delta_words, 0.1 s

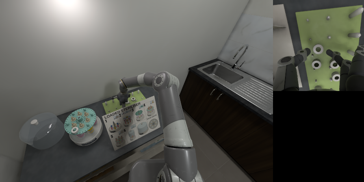R -139 830 631, -16 99 -5, -32 0 95, 52, tips 0 -39 176, 30 122 159, 0 36 178, -30 125 157. Base. Camera 905, 0 70 71, 100 0 0

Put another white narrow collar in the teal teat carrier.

R right 3 down 3 away 1 cw 1 open 1t500500500i500503497m500500500r500500500 B500500500
